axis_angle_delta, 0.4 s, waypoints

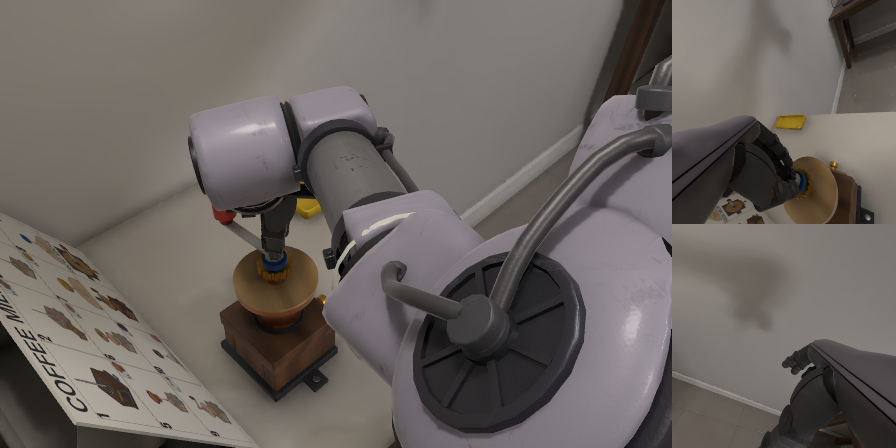R 487 -385 1169, 0 0 -100, 100 0 0, 96, tips 15 -12 123, 26 105 124, 5 106 125, -16 106 122, -40 102 103. L 346 425 970, 1 2 -100, -87 49 0, 18, tips 15 -30 124, 22 -62 125, 5 -64 125, -12 -43 56, -28 -40 51. Base. Camera -80 621 1455, 60 -38 -70, -52 -85 2

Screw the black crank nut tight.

right position: 0.0 -0.1 0.0
left position: 0.0 0.1 0.0; rotation: -0.01 0.01 -1.00 45.0; gripper: 0.3; thumb: 0.2 -1.6 -0.5; index: -0.1 0.8 -0.2; middle: 0.0 0.8 -0.3; ring: 0.0 0.0 0.0; little: 0.0 0.0 0.0
base: 0.0 0.0 0.0
